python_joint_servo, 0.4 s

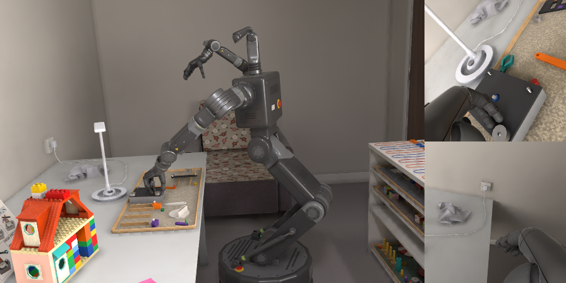R joints 106 61 -64 102 -82 83 -133, 460 -225 478, -5 41 -91, 99 12 0, 96, tips 15 -12 123, 21 106 124, 4 106 125, -13 107 122, -28 104 102. L joints 62 103 -100 101 121 -15 -38, 305 537 57, 0 -4 -100, -99 15 0, 34, tips 14 -22 124, 24 -71 125, 6 -72 125, -10 -40 66, -21 -39 60. Torso joints 285. Base. Camera -648 1992 696, 41 -88 -24, -91 -40 -7
right.servo_j([1.845, 1.067, -1.109, 1.785, -1.425, 1.440, -2.317])
right.gripper.move(0.096)
right.move_thumb(0.015, -0.012, 0.123)
right.move_index(0.021, 0.106, 0.124)
right.move_middle(0.004, 0.106, 0.125)
right.move_ring(-0.013, 0.107, 0.122)
right.move_little(-0.028, 0.104, 0.102)
left.servo_j([1.089, 1.795, -1.752, 1.768, 2.105, -0.266, -0.664])
left.gripper.move(0.034)
left.move_thumb(0.014, -0.022, 0.124)
left.move_index(0.024, -0.071, 0.125)
left.move_middle(0.006, -0.072, 0.125)
left.move_ring(-0.010, -0.040, 0.066)
left.move_little(-0.021, -0.039, 0.060)
torso.move(0.285)
base.move(0.000, 0.000, 0.000)

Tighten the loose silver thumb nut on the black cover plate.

left.servo_j([1.085, 1.794, -1.749, 1.769, 2.101, -0.265, -0.657])
left.gripper.move(0.023)
left.move_thumb(0.015, -0.028, 0.124)
left.move_index(0.024, -0.065, 0.125)
left.move_middle(0.006, -0.064, 0.125)
